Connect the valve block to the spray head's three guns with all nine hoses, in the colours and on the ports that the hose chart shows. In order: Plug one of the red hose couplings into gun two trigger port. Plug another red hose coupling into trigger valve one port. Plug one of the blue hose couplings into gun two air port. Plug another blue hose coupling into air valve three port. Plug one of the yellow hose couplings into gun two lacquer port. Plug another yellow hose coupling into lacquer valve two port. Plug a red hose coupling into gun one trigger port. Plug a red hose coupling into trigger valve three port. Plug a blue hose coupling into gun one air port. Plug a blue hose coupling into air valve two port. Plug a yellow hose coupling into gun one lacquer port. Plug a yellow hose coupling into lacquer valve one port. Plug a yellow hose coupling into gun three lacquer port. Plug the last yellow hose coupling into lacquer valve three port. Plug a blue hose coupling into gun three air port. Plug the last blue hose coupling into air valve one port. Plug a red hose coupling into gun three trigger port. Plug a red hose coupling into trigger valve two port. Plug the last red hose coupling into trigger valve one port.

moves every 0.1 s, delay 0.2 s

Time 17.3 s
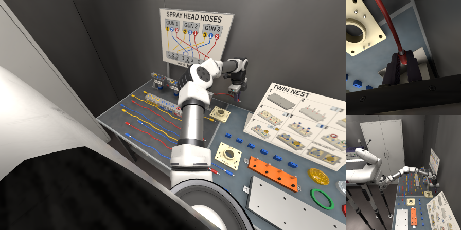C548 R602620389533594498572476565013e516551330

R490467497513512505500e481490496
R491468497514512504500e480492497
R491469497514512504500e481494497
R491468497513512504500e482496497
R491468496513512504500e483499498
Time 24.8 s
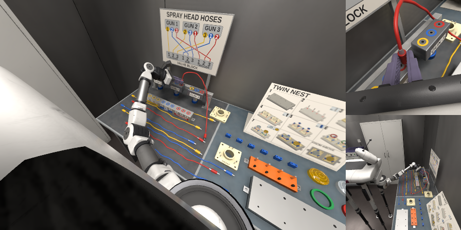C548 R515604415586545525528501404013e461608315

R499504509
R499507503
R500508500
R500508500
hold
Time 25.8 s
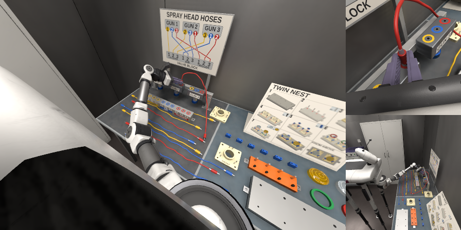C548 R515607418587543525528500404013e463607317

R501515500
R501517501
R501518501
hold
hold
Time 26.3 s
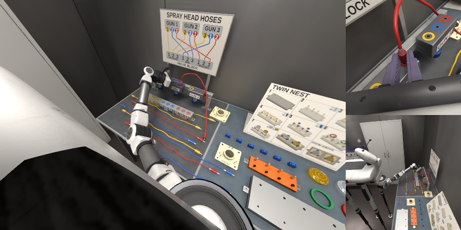C548 R515609418588541526528501404013e463609316

R501506500
R501499500
R500497500
R500497500
hold
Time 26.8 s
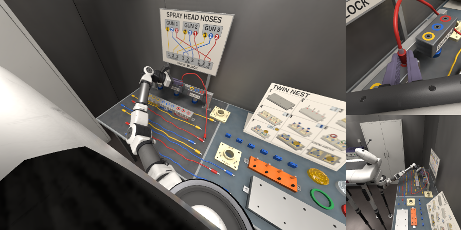C548 R515609418587542525528500404013e463608316

hold
R500497500
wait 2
R500498500
R500500500500500499510
R500500500500500499509
hold
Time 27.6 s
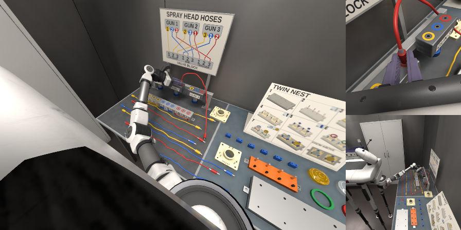C548 R515609418586544525527500404013e463607316

hold
hold
R500502500
R498501499
R489498497
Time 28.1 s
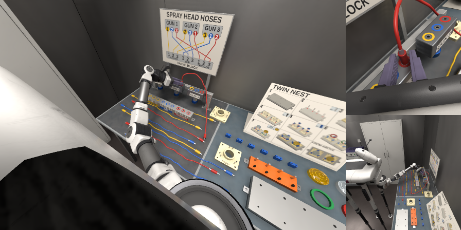C548 R515609418587543525527500404022e463608316

R479495494
R470491488
R470488483499499501500
R496490479497498503500
R526494477496497505500e493515488
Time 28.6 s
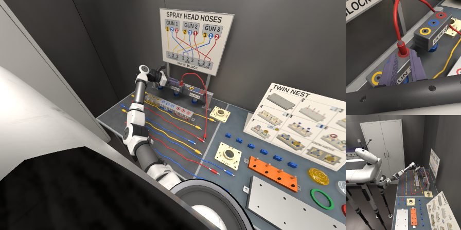C548 R507607415587543525528500404022e459607314

R543496478495496505500e499516492
R544497479495496505500e501511495
R541497480495497504500
R536497483496497504500
R528498487497498503500
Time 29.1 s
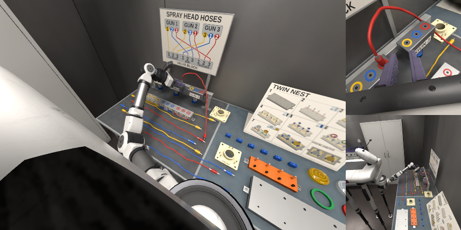C548 R518603404581552527534495406022e455613308

R520498491497499502500
R510499495
R503500498500500500500
R500500500
hold
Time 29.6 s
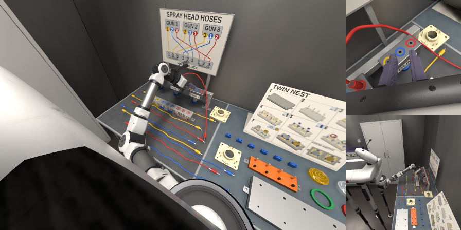C548 R531602397578557526537492408022e456613309

B499500500
B497503500
B494509500
B491515500
B487521500
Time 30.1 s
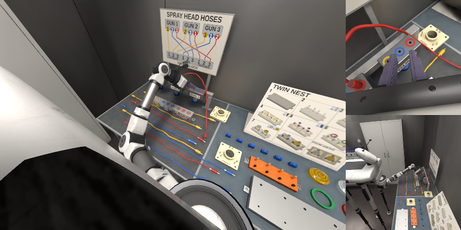C548 R531602397578557527537492408022e456613309

B483526500
B480530500
B477534500
B475538501
B474540501
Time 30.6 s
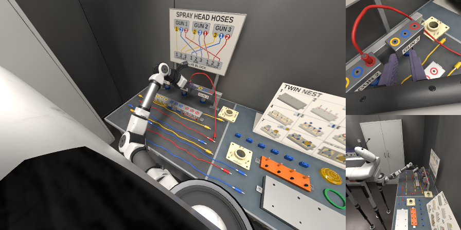C548 R531602397578557527537492408022e458613309

B473542500
B472542500
B472542500
B474540500
B475538500
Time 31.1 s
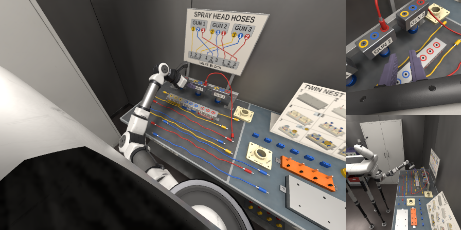C548 R531602397578557527537492408022e459613309

B477535501
B479531501
B483527500
B486522500
B490516500
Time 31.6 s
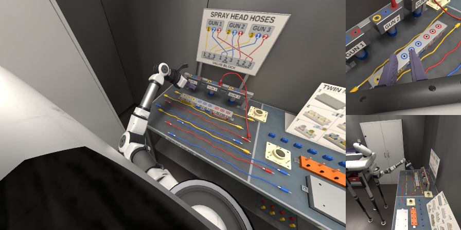C548 R531602397578557527537492408022e458613309

B493509500
B497504500
hold
hold
hold
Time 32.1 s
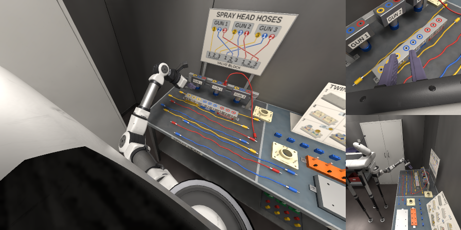C548 R531602397578557527537492408022e456613309

hold
R508497492497499502500
R517494484493498505500
R525490475489497508500
R530490470486497509500
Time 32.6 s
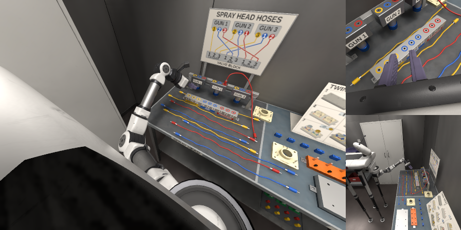C548 R534601395577559525538490408022e456613309

R534492467486496510500
R536496466486495511500
R537500466486494512500
R537503467486494512500
R538507468487494512500
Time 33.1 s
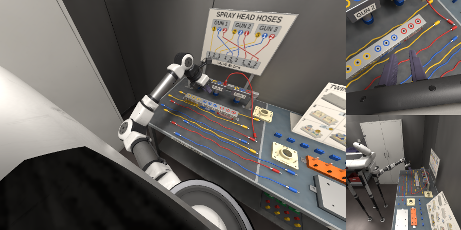C548 R551597378563577514549476416022e458601316

R538511468487493513500
R538515469488493513500e533486519
R539517469489493513500
R539520470489492513500
R538521471489492513500
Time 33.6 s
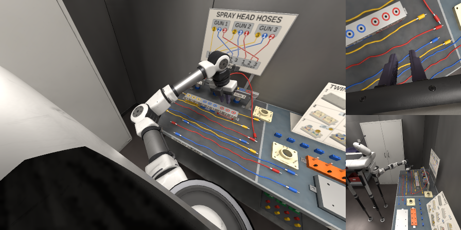C548 R574604359539592499566471431022e475589328

R537521472490491513500
R538521473490491513500
R537522474491491513500
R536523475491491513500
R535524476491490513500
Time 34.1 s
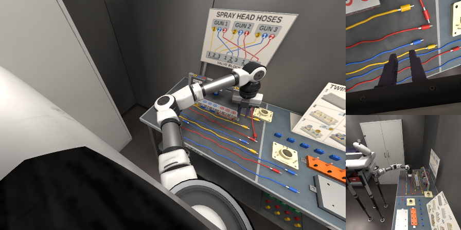C548 R592615346519597487581477447022e494585333

R535525478492489513500e546493499
R534526480493489513500e549492497
R533527483493490512500
R530531491494491510500
R525532499495493508500
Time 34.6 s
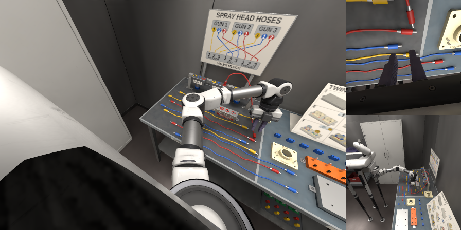C548 R611628334499596473594492467022e520582334

R515528506497496505500
R508520510
R502511507
R500504502
hold
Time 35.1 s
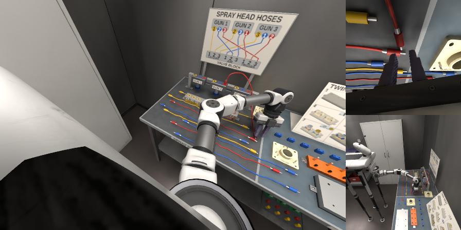C548 R620642335491594466597500475022e538587329

hold
hold
R501501504498501501500
R502502507495502502500
R503504508492503502500
R502505509491504502500
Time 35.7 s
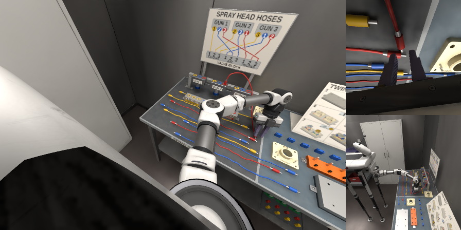C548 R620642336491594466597500474022e539587329

R502506508493504502500
R501508506495502502500
R500510503497501501500
R500511501
R500507500
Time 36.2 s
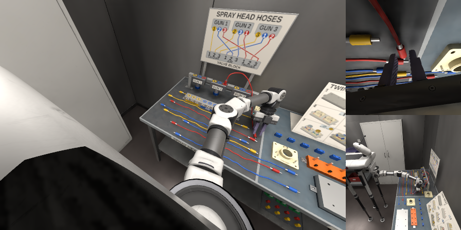C548 R621645340485588454595500469022e550589324

hold
hold
R500500500500500500478
hold
hold
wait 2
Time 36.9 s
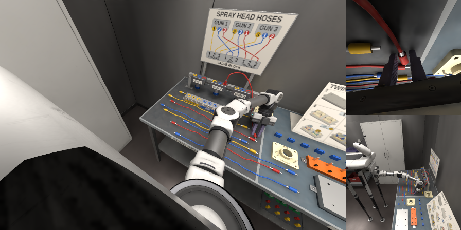C548 R621648340485587453595500469022e551590323

hold
hold
hold
R500489500502500499500
R500478499503501498500
R499478501507502495500
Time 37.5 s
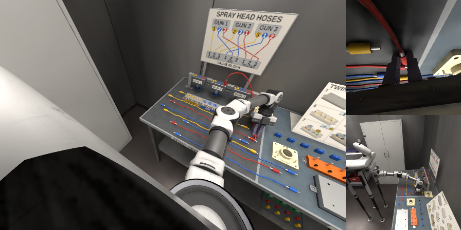C548 R621648340485587453595500469013e551590323

R499485503511503492500
R500491505514504491500
R501496505515504490500
R501499506514504490500
R500500506514504490500
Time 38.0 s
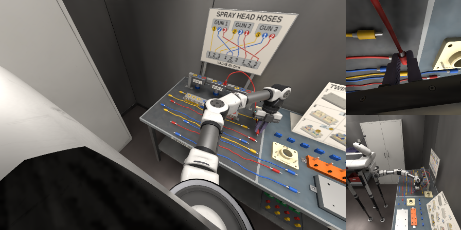C548 R621640341493595469593496464013e540585329

R499499507515504490500
R498498508515504490500
R496497509514504490500
R494495511515504490500
R491492513515504491500e469500503
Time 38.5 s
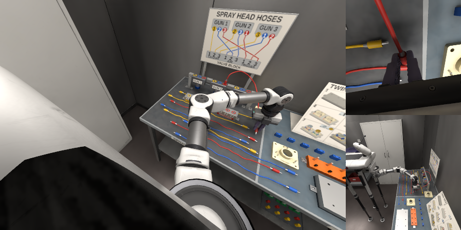C548 R621639344510599496589490455013e526583333

R487490514515505491500e468499503
R483487517515505491500e464496501
R478485520515505492500
R474481522515505492500
R469485522515505492500
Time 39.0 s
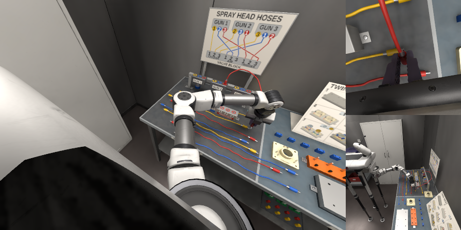C548 R615634352528594522582489444013e508582335

R467486523515506491500
R465489522515506491500
R462492521514506491500
R461495520513507490500
R459498519513507490500
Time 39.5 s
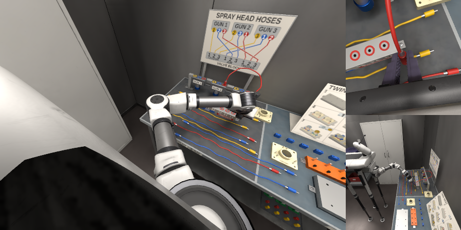C548 R597627364547577544574494433013e476584328

R459499520513507490500
R467501523513507490500
R479503526511506491500
R500505528507504494500e498509498
R517506526503502497500e517504513
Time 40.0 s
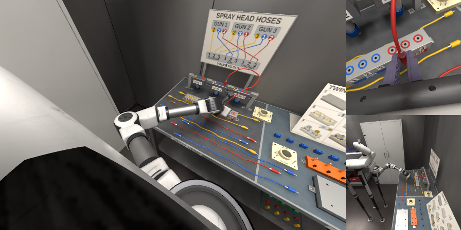C548 R578626374564557552564498423013e455594315

R522505520e522503516
R517503514
R509501507
hold
R501500500
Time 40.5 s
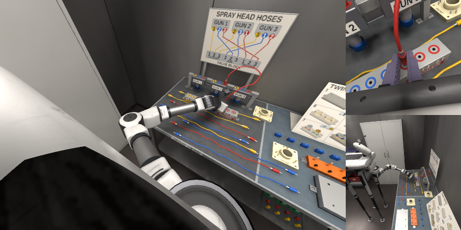C548 R584627386569550553561500421013e460595319

hold
hold
hold
R498504502
R496509503
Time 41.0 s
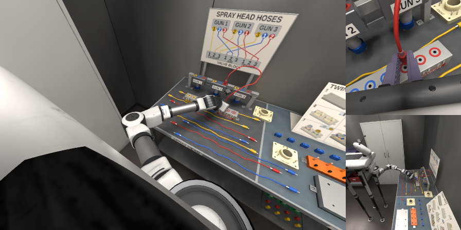C548 R585627387569550553561500421013e461595319

R497510502501500500500
R499509500
R500508500
R500508500
hold
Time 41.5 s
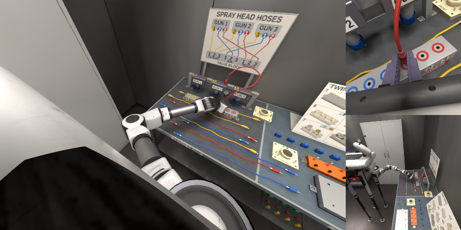C548 R584631387569549553561500421013e461599318

R500506501499500501500
hold
hold
R500506500
R500509500
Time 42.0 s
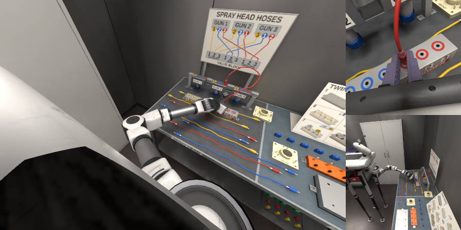C548 R584632388569549553561500421013e461599318

R500512500
R500515500
R500517500
R500517501
R500516500
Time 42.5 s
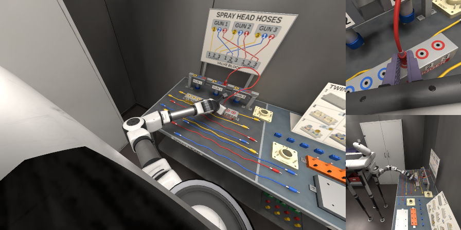C548 R584633388570547554561501421013e461602318

hold
hold
R500507500e502488505
R500499500
R500497500
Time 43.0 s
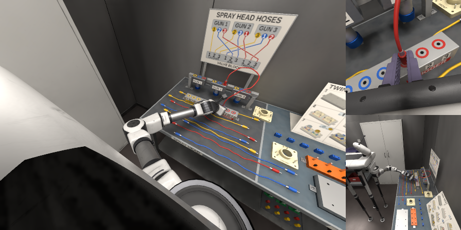C548 R584634388570546554561501421013e461603317

hold
hold
hold
R499498500
R499500500500500500510
